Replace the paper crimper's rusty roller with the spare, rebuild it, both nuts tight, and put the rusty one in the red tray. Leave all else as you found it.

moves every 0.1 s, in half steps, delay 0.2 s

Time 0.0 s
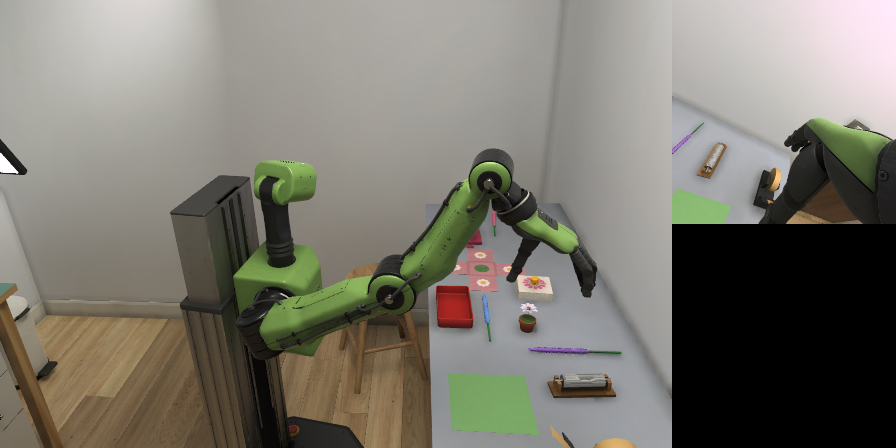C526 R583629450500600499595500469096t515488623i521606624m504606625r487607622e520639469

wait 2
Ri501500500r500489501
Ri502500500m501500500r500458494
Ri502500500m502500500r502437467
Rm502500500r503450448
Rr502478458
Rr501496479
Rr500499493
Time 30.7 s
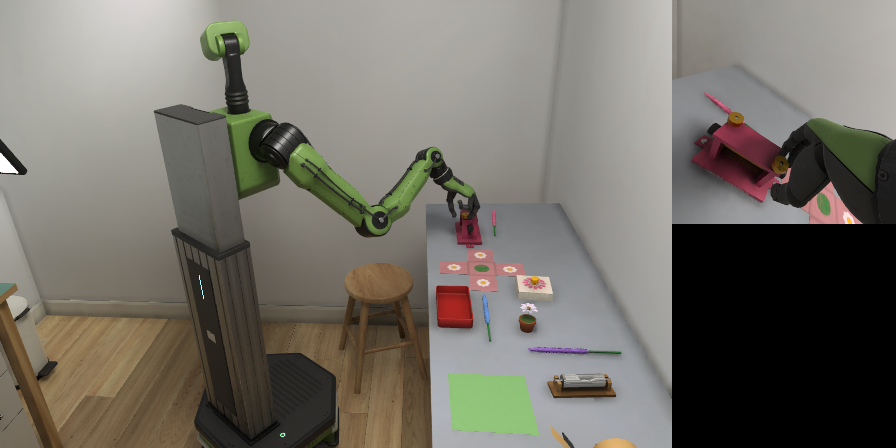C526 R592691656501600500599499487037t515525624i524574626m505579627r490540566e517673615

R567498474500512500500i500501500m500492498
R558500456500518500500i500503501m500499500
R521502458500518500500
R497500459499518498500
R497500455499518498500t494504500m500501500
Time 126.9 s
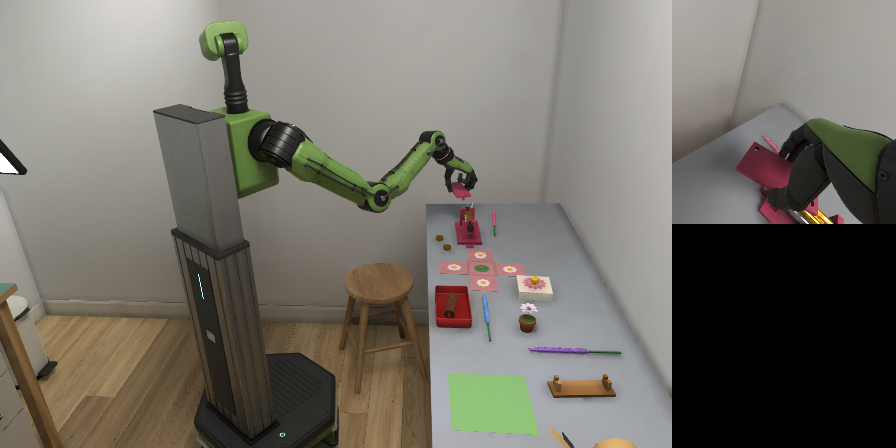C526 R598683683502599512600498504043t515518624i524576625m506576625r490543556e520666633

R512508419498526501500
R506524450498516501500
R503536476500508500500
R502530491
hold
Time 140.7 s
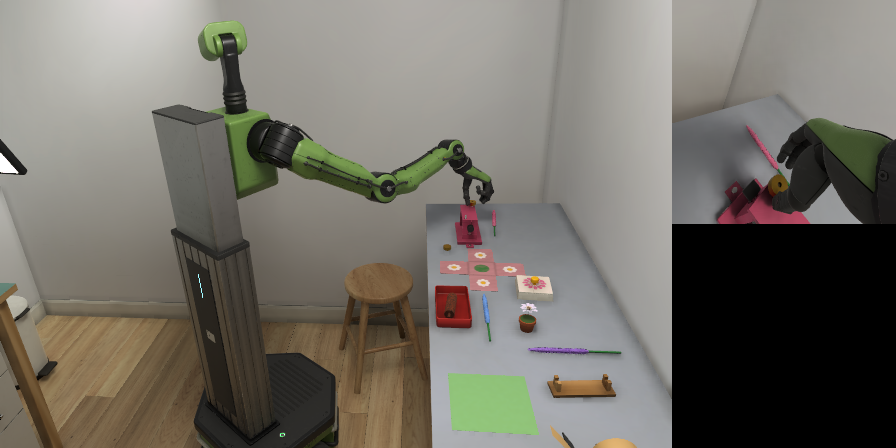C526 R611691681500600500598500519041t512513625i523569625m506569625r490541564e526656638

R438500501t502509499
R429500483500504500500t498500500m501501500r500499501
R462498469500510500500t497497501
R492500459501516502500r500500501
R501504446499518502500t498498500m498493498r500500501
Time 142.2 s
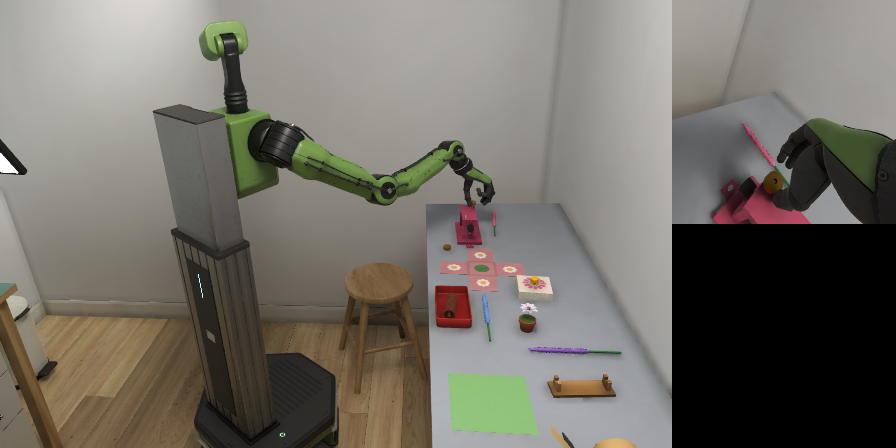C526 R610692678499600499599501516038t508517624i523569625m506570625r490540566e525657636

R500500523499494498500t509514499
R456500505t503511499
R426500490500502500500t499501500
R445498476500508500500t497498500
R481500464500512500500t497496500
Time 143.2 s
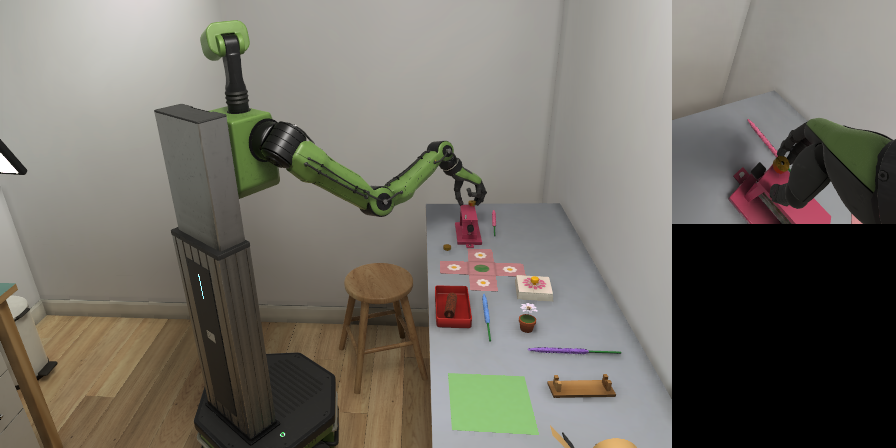C526 R602691673501600500600499508038t515524624i526583626m506570625r490540566e521667628

R494498493i499493499m500503501
Ri500499500
R501500504500500500500i501502501
R512500505500498500500
R549500519500492500500
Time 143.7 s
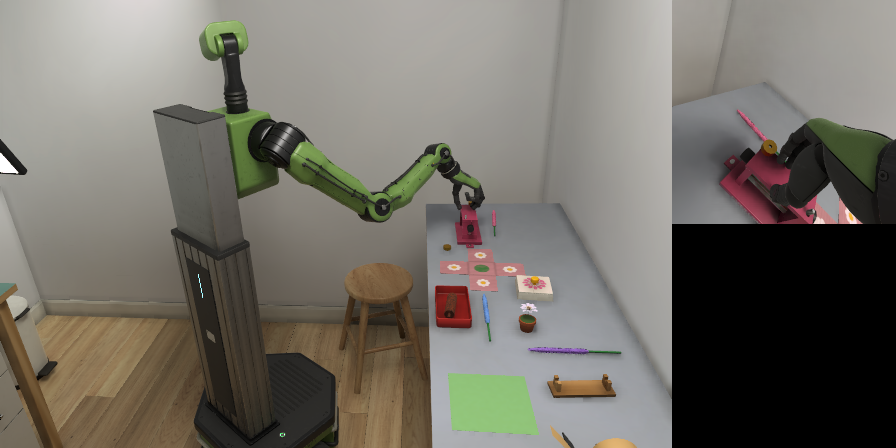C526 R600692669500600500600500504030t515524624i523568625m506570625r490540566e520668625

R576500532500488500500
R553500541500486500500
R516500539500486500500
R498498538501488498500
R503498541501488498500t507503500
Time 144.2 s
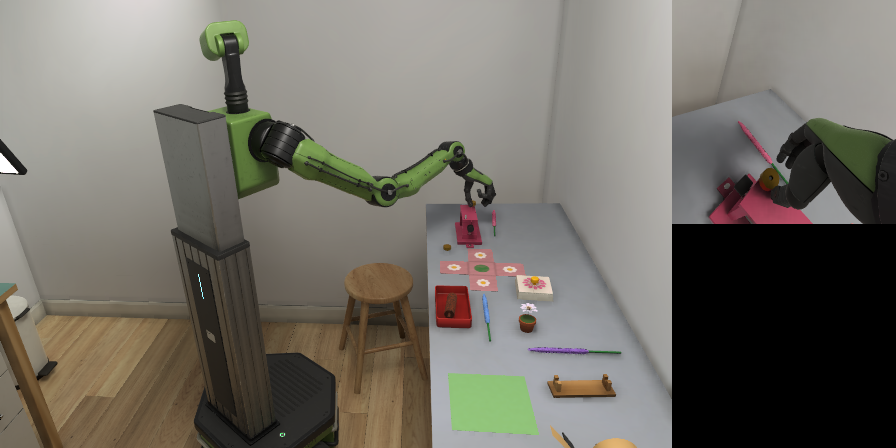C526 R611692676499600499599501513034t509521624i524570626m506570625r490540566e525658634

R514498540502490499500t509507500
R512498534500492500500t511512500
R477500513t506515499
R433502499t501507499
R433500484502504499500t498500500
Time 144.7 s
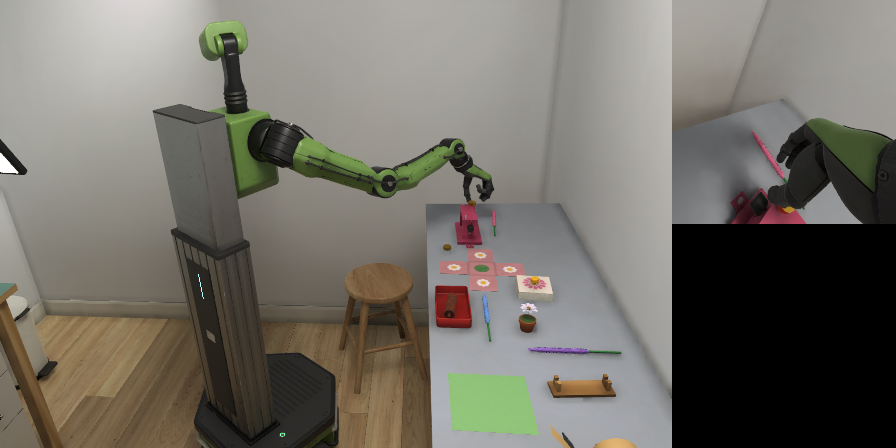C526 R610692684500600499598500521030t518525624i524570626m506570625r490540566e525656639

R466498470502510499500t497497500
R494502458500514500500
R500504444499518502500t498498500m499493498
R494502435499520502500m498488497
R484502438499520502500i498496499m498485497
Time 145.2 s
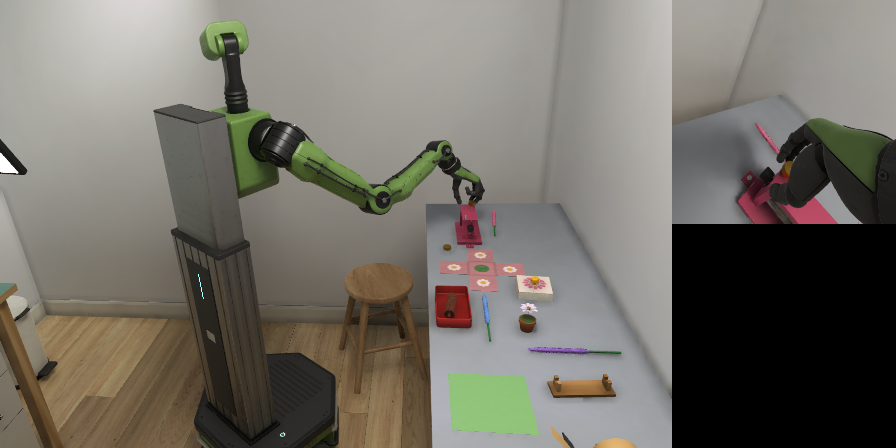C526 R602691678501600501599499513038t516524624i525574626m507581627r490540566e521666631

R511502468499510502500i496486498
R558500512498494501500i497486498m500500501
R567498539500486500500i500497500m501503501
R533502541500486500500i500501500
R504500536500488500500
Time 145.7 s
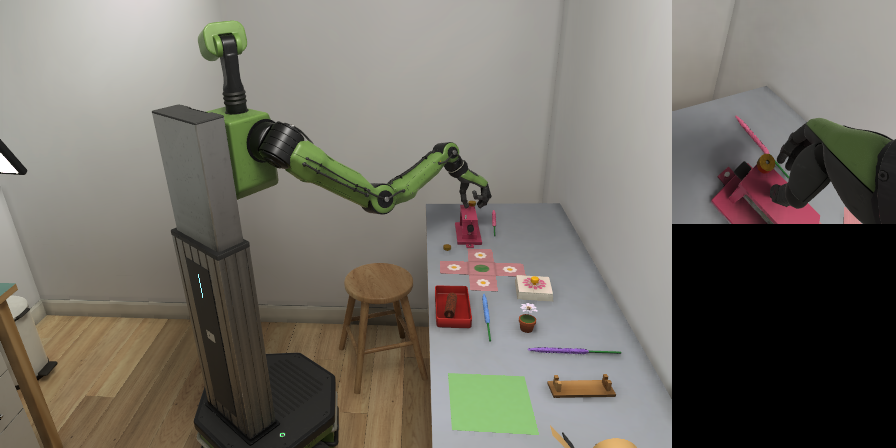C526 R610692674500600500600500510029t515524624i523567625m506568625r490540566e525660632

R499498540502488499500t504503500i500502500m500501500
R508500541502488499500t508505500
R517500539501490498500t510509500
R498500521499494498500t508514499
R453500503t503511499
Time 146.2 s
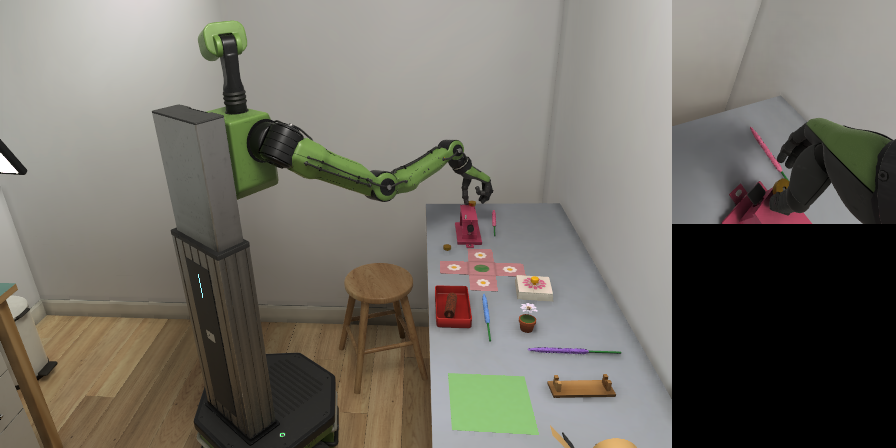C526 R611692683500600500598500520037t516518625i523570625m506570625r490540566e526655639

R426500490500502500500t499501500
R450498477502508499500t497498500
R484500465500512500500t497496500
R500504450499516502500m499496499
R499504438499520502500m498491498
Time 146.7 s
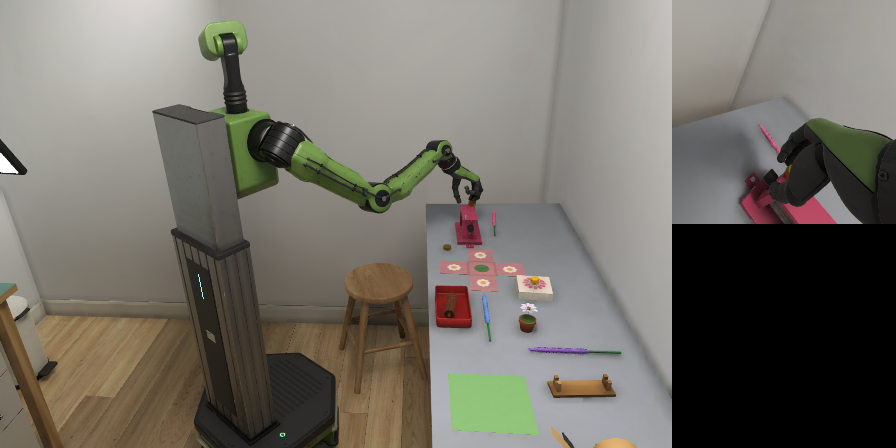C526 R602691681501600500598499517034t516525624i523570625m508577627r490540566e520665634

R488502437499520502500m497486497
R494504450499516502500i498490499m499486497
R533502491498502501500i498484499m500497500
R569500528500490500500m501502500
R553500541500486500500i500499500m500504501
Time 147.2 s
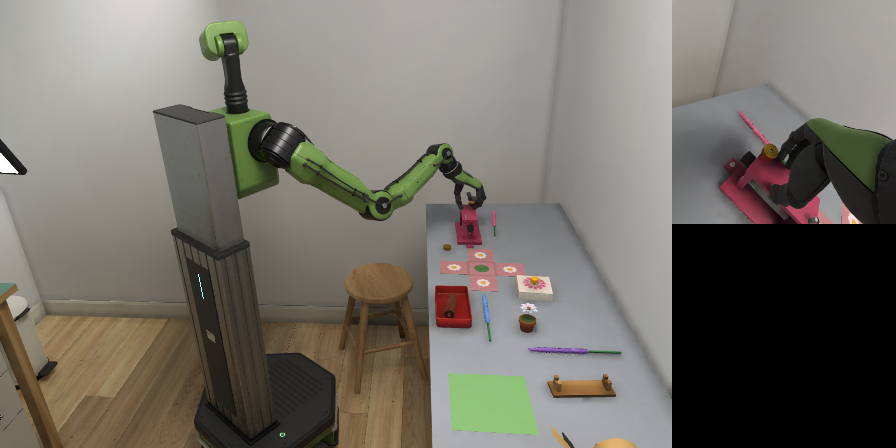C526 R604692670501600500600499506029t515523624i524570625m506566624r490540566e522666628

R517500539500488500500i500502500
R500498537500488500500
R503498541502488499500t506504500
R512498542501488498500t510506500
R512498534499488498500t513512500
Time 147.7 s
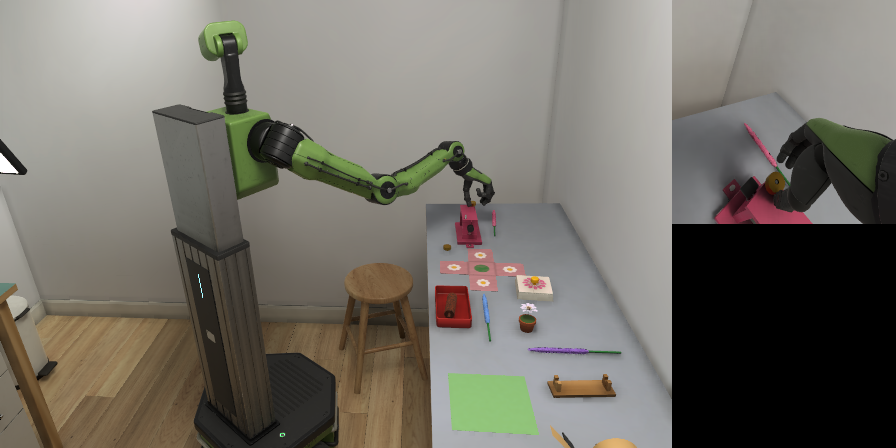C526 R610692679499600499599501517040t506515624i524570625m506570625r490540566e525657637

R490498515488478495500t510517499
R463500494477468492500t502508499
R461500482471460487500t498500500
R479500477469458486500t496497500
R493502483471462487500
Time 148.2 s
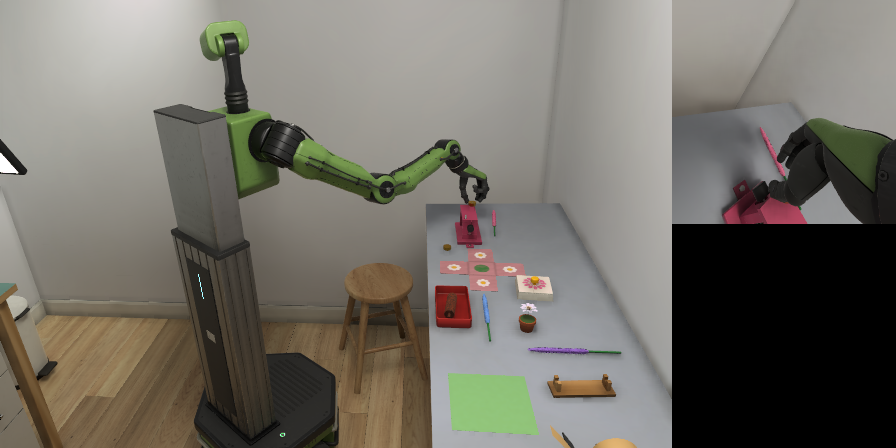C526 R607692682507599487592499539028t518527624i524570625m506570625r490540566e523661637

R499504488478472490500
R500502494490484493500
hold
R498498501
hold
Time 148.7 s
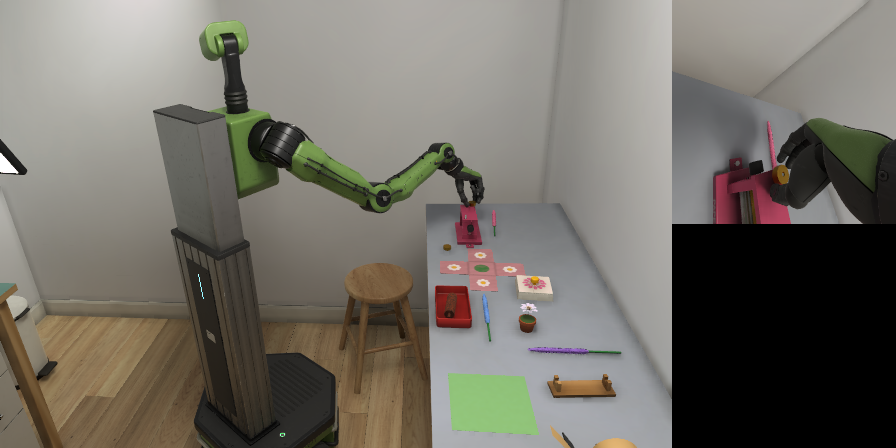C526 R606692678519595475581499558031t515524624i524570625m506570625r490540566e521664634

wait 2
Rt500504500i500496500m500495500
hold
Ri500496500m500495500
Rt500503501i500496500m501495500
Ri500496500m501499499
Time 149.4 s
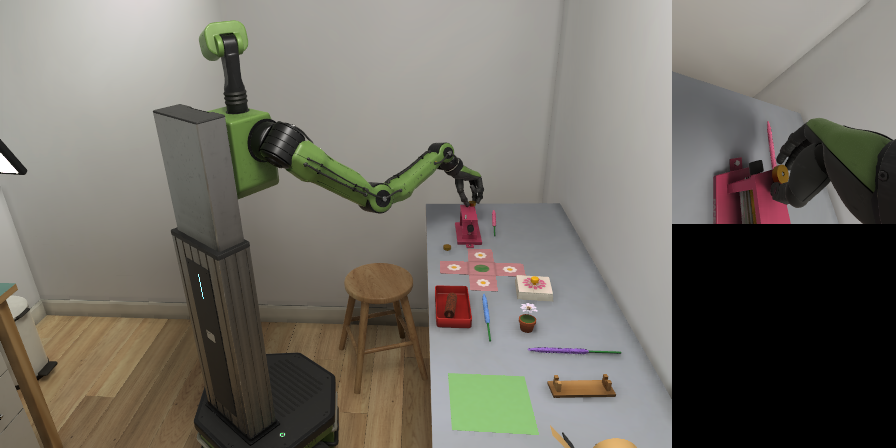C526 R606692678519595475582499558023t515528624i524566625m506565626r490540566e521664634

Rt500499500i500495500m500500499
Rt500507498i500497499m500495498
Rt501518495i499493498m499489497r500501498
R500500500501504502500t502523493i498491497m499487496r500500497
R502498499510518507500i498491497r500500497
R505498496518532513500i498490496m500487495r500500497
R505498496523540514500r500500497
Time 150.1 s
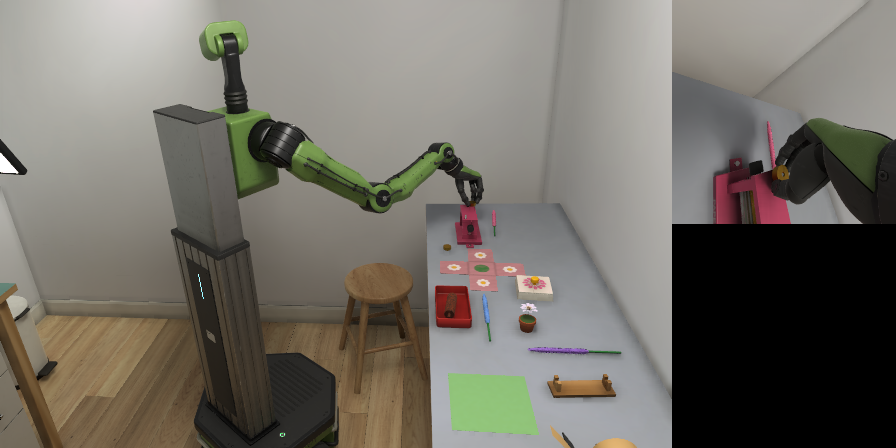C526 R606692678517595475583500556018t515530624i524563625m506564626r490540563e521664635

R505500494524542512500t502522492i499490497m500488495r500500497
R503500495526542509500
R502500493525542507500i499491497r500501497
R502500493526540505500t503524491i498491497
R500500494528540502500t504527490i497489496m499486494r500501498
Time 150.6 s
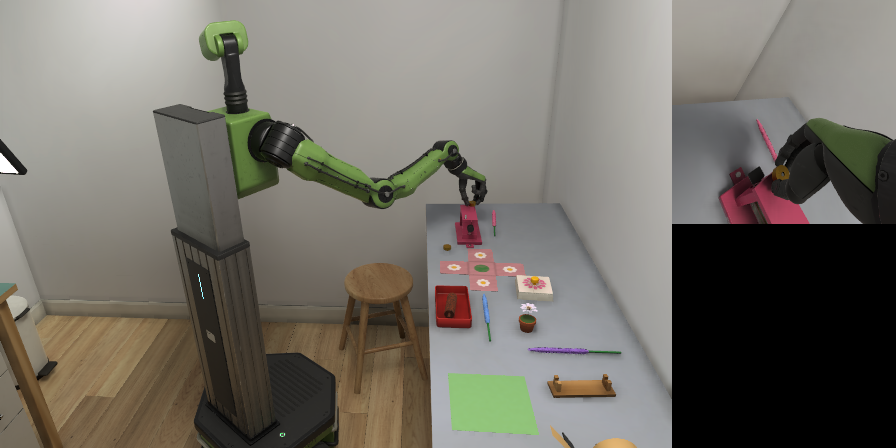C526 R607692678501600493597501524017t515530624i524561625m506563625r490540559e523661635

R500500494527540500500t504530488i497488496m499485494r500501498
R500500494529542500500t504531487i497487495m499484493
R498500492532542497500t505531487r500501499
R498500492532538495500
R498500494520524496500
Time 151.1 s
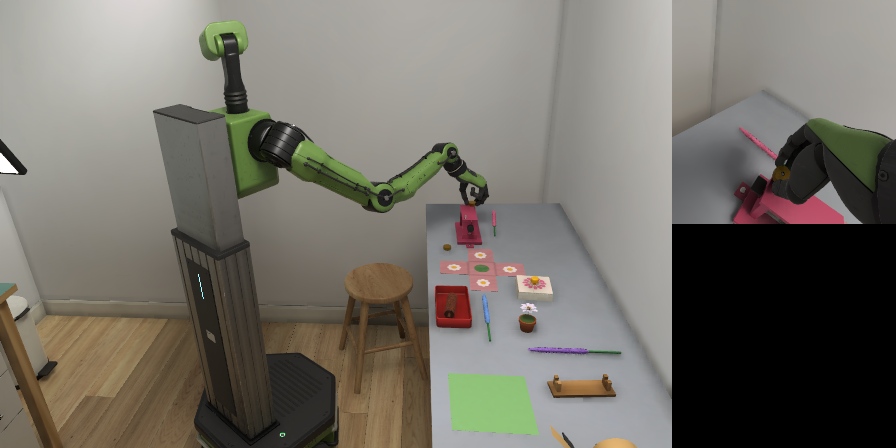C526 R607692678502598518599501488017t514530624i524561625m506563625r490542556e522665630

hold
hold
R499498498500500500500t507530488i498487495m499485494
Rt503515496i499494498m500493498
Rt500499500i500501500m501500500
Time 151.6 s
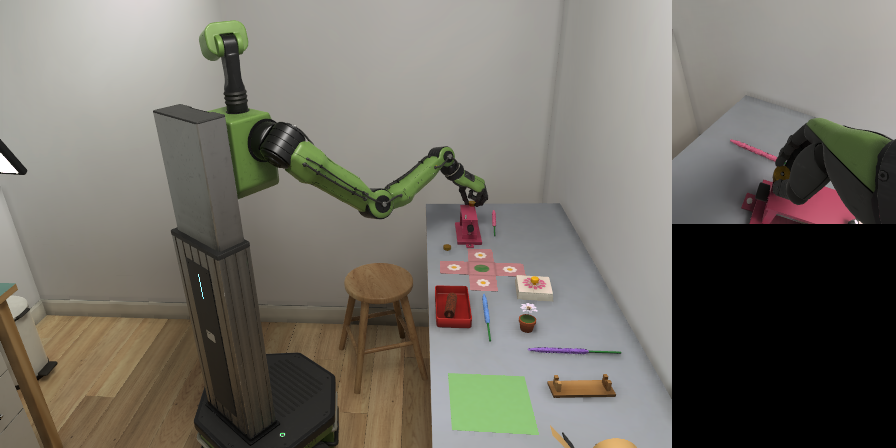C526 R607692678507595529597500475018t513530624i523562625m506563625r490543556e520667628

Rt500498500i500502500m500501500
Rt500498500i500503500m500503500
Rt500497500i500503500m500504500
Rt501492500i500508500m500508500r500499503
Ri500508500m500507500r500498506
Rt501495500r500497506
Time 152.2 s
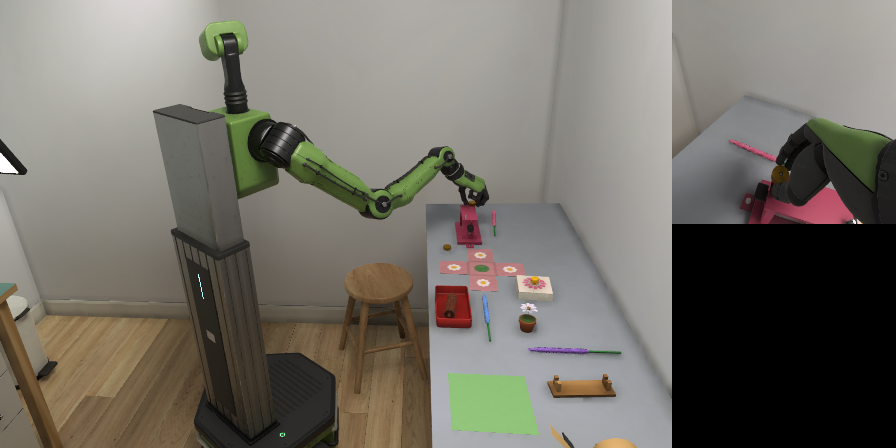C526 R607692677507595529597500474029t513524625i524567625m506569625r490542556e520667628

Rt501499500r500499506
Rr500500504
Rr500500503
hold
Rr500500501
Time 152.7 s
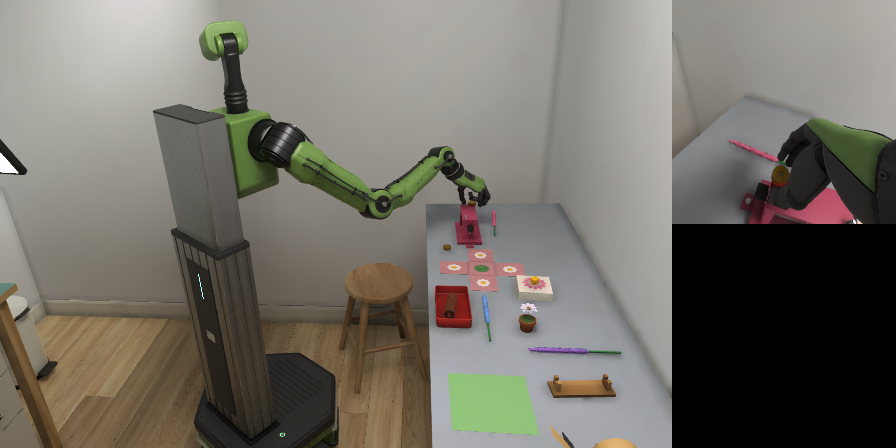C526 R607692677507595529597500474038t515520625i524573625m506573625r490540565e520667628

hold
R501500504488486501500
R502500508468462505500
R503500510456444505500
R500500508454438501500
R498500507457438496500
R496500507460438493500
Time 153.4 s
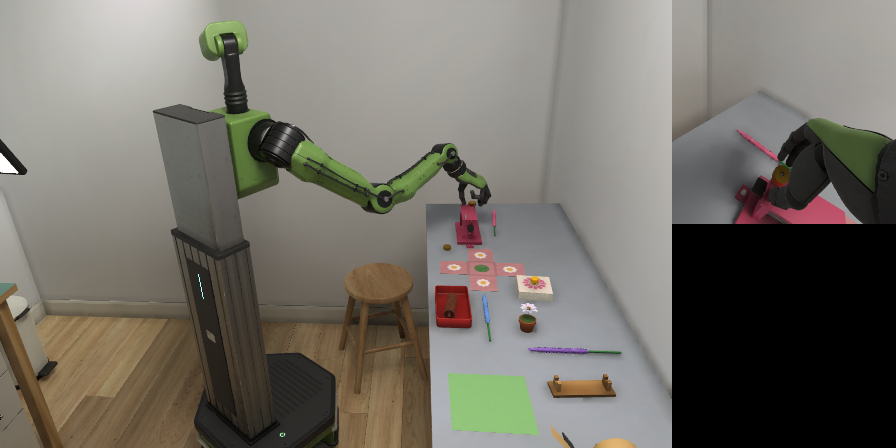C526 R607692678500600508600500502038t515520625i524573625m506573625r490540566e523662633

R496500507463440488500
R493500506464440483500
R495500504473454485500
R497500503485478492500
hold
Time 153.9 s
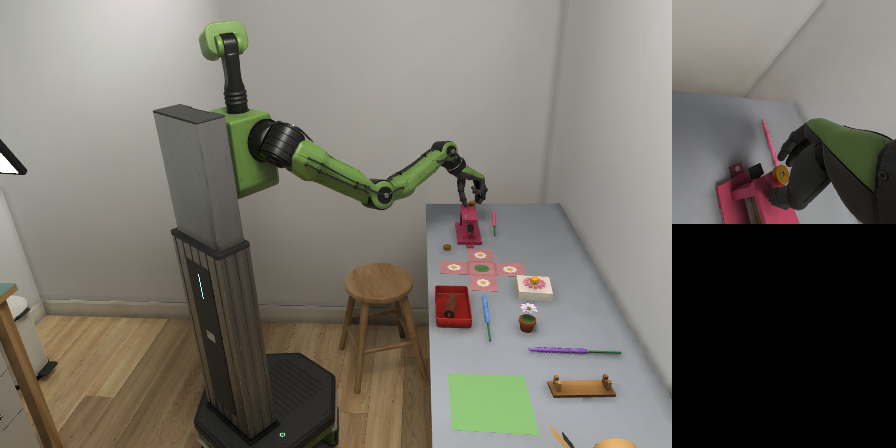C526 R606692678514596476585500553038t515520625i524573625m506573625r490540566e521663635

R501500502500500500500
hold
hold
Rt500506500i500495500m500495500
hold
Rt500506500i500495500m500495500
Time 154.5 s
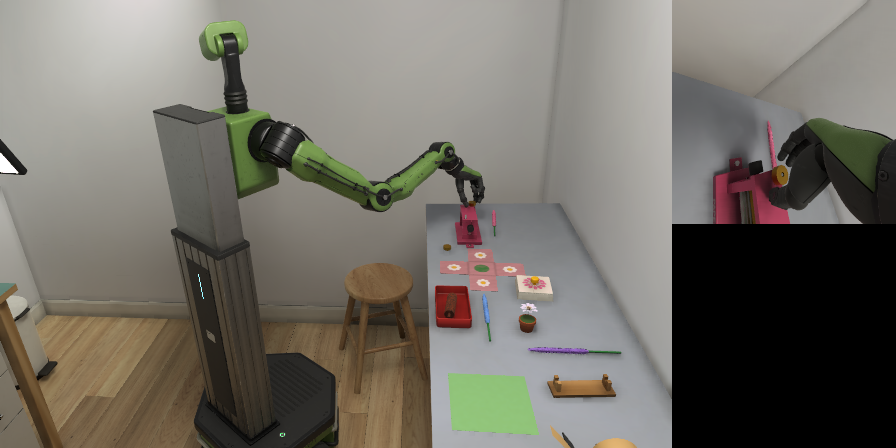C526 R606692678518595474582501558036t515521625i524572625m506572626r490540566e521664635

Rt500505500i500495500m500495500
Rt500505500i500495500m500495500
Rt500505500i500495500m500494500
Rt500499500i500495500m500494500
Rt500502499i500499500m500499499
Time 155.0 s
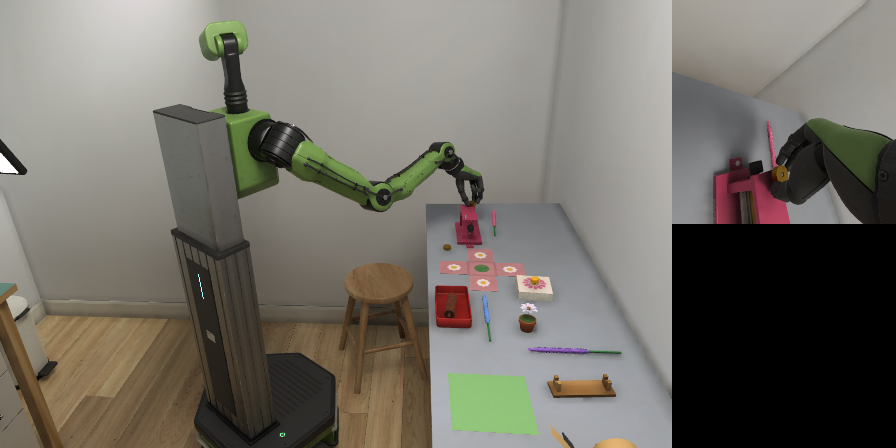C526 R606692678518595474582501558021t515528625i524564626m506564626r490540566e521664635

Rt501515496i499495498m500494497r500500499
R498500499t503527491i498490496m499489495r500500497
R499498498502504501500t504533487i498486495m499485493
R502498499510518505500r500500497
R504498499520532511500i498485495m500484493r500500497
R505498496524540512500
R505500494524542512500r500500497
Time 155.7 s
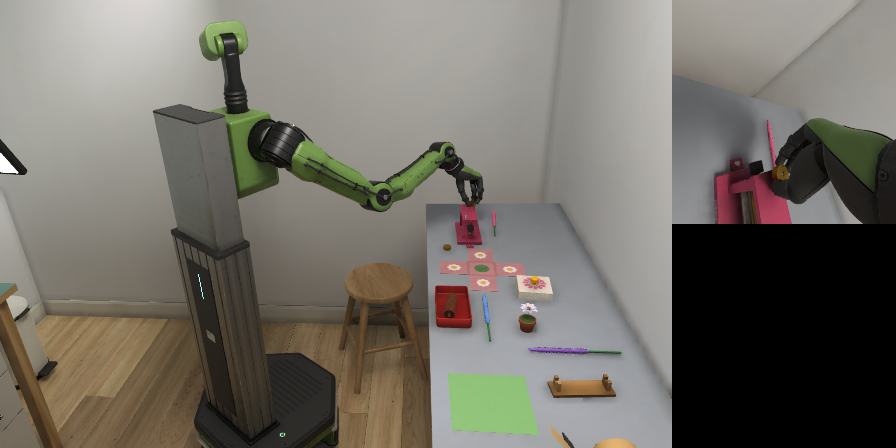C526 R606692678513597478586500551017t514530624i524562625m506563625r490540562e522662635

R503500495524540510500
R503500495523538506500t509531487i497488495r500501497
R503500495515524502500
R501500496
Rt511531487r500501499
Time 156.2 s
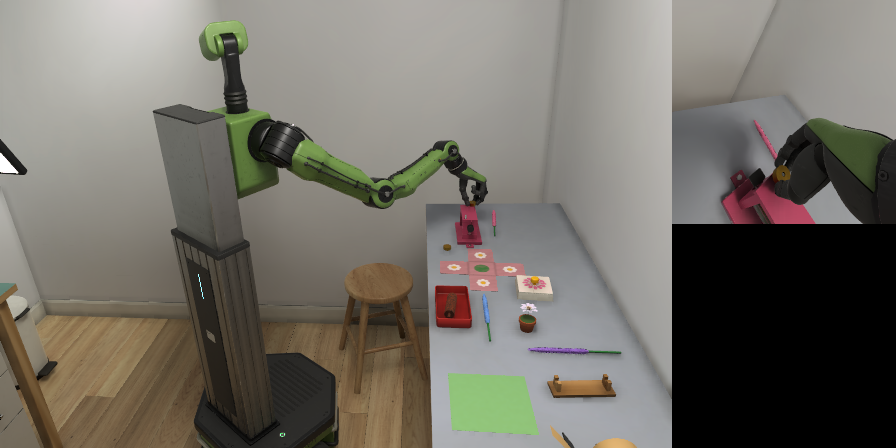C526 R606692678500600496598500519016t511530624i524560625m507563625r490541558e523661634

hold
R501500498502504501500
R501500496511518503500t510531487r500501499
R500500494521532502500
R500500492527540500500
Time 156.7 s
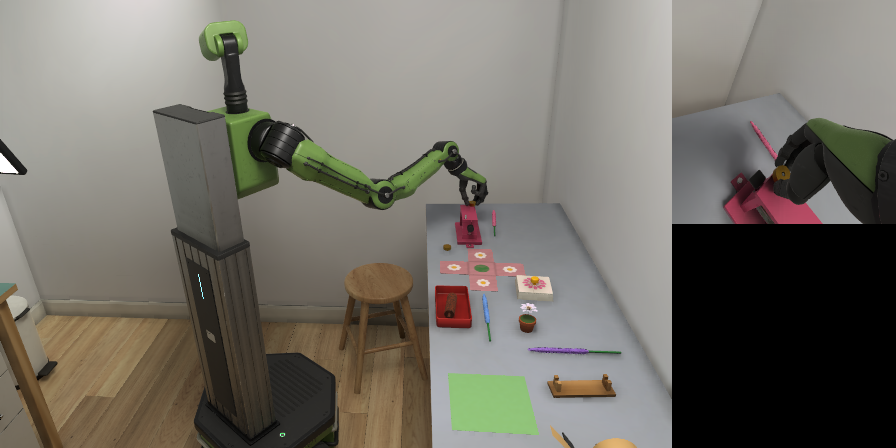C526 R606692678500600499599500516017t513530624i524560625m507564625r490542557e523662634

R500500492529542500500
R500500492532542497500
R497500490532538495500t511531487i497487495m498483492
R498500492520524496500
R499500496508510500500
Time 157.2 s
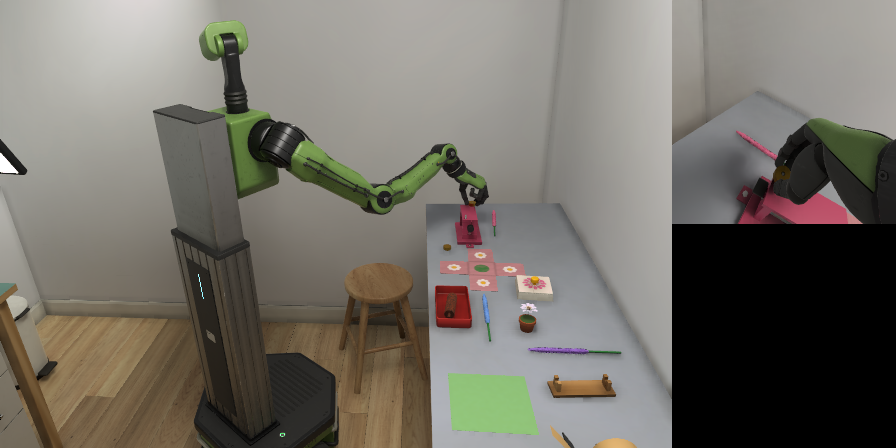C526 R607692678505597524598500482017t512530624i524561625m507564625r490543556e521666629

hold
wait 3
R501498496
Rt513531487i497485495m501485494
hold
hold
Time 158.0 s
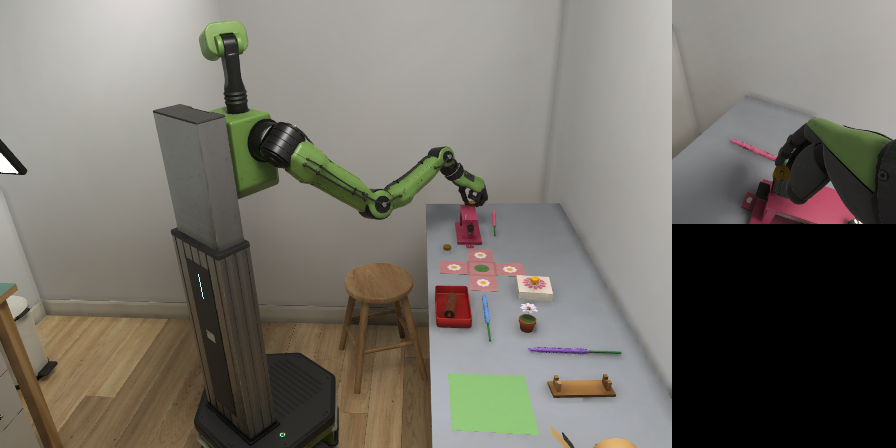C526 R606692677507595529597500475017t513531624i524562625m505563625r490543556e520667628

Rt505530487i497485494m500484493
Rt504529488i497486494m500485493
Rt502514496i498493498m500493498
Rt501500500i500501500m499500500
Rt500499500i500502500m499502500
Rt500498500i500503500m500503500
Rt500497500i500503500m500504500
Rt499492499i499509500m500508500r500499503
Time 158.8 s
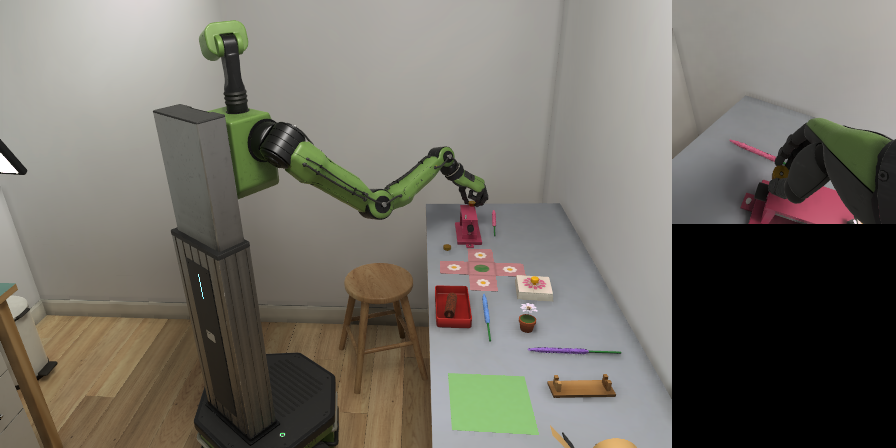C526 R607692677507595529597500475021t519528625i525564625m506565625r490543556e520667628

Rt497491499i499509500m500507500r500498506
R500500500500500500500t497494500r500497507
Rt497498500i500502500r500499506
Rr500500504
Rt499501500
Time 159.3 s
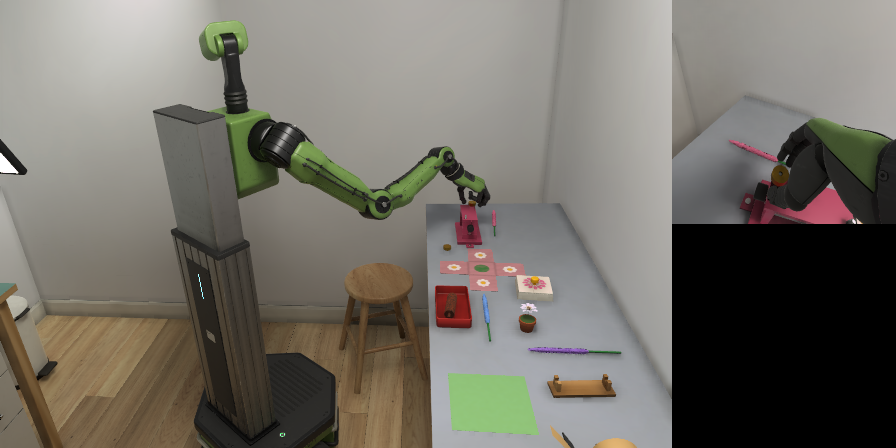C526 R607692677507595529597500474039t516519624i524574626m506573625r490540562e520667628

hold
Rr500500501
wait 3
R499500502496496501500
R500500506480476504500
R503500510462454505500
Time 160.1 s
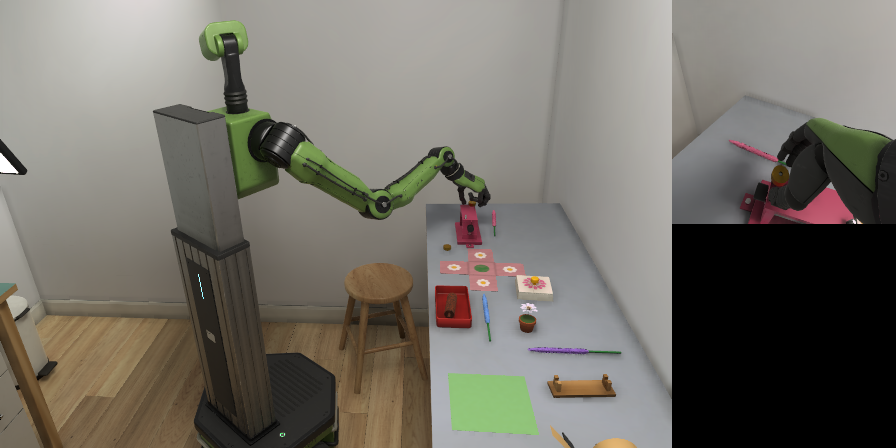C526 R607692677507596528597500475039t515520624i524574626m506573625r490541566e520667628

R503500510455442503500
R500500508456438500500
R496500509459438495500
R496498507462438490500
R493498506463438486500
